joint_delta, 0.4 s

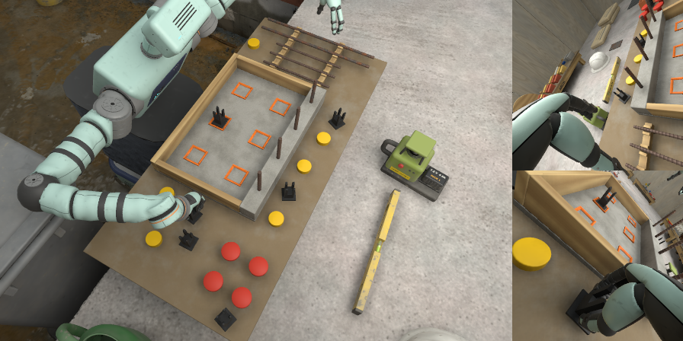R joints 107 111 -79 113 154 -80 -39, 496 -336 230, -1 -11 -99, 14 98 -11, 22, tips 13 20 104, 18 55 106, 4 55 105. L joints 136 99 -76 91 145 -97 21, 587 344 433, 0 0 -100, -82 57 0, 81, tips 13 10 103, 18 -89 104, 3 -90 105. Torso joints 31. Base. Camera 844 -593 1217, -22 41 -88, 88 48 0

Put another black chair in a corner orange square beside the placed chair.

R547483560496541415613485t502519494i499486495m500493497
